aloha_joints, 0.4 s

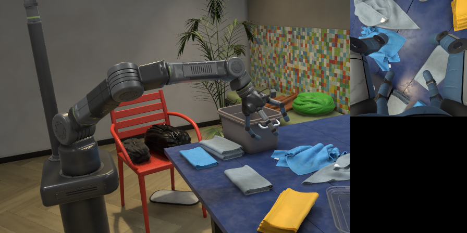R joints -122 -57 -107 75 107 -59 33, 680 -233 952, 47 -20 -86, -83 24 -51, 99, tips 0 -58 147, 57 0 147, 0 58 147, -57 0 147. Camera 44 -1432 1400, 23 93 -27, 96 -26 -10
[-2.124, -0.993, -1.868, 1.316, 1.876, -1.031, 0.582, 0.66, 0.000, -0.058, 0.147, 0.057, 0.000, 0.147, 0.000, 0.058, 0.147, -0.057, 0.000, 0.147]

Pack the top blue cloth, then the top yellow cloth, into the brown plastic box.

[-2.023, -1.053, -1.912, 1.190, 1.832, -1.042, 0.257, 0.67, 0.000, -0.058, 0.147, 0.058, 0.000, 0.147, 0.000, 0.058, 0.147, -0.058, 0.000, 0.147]
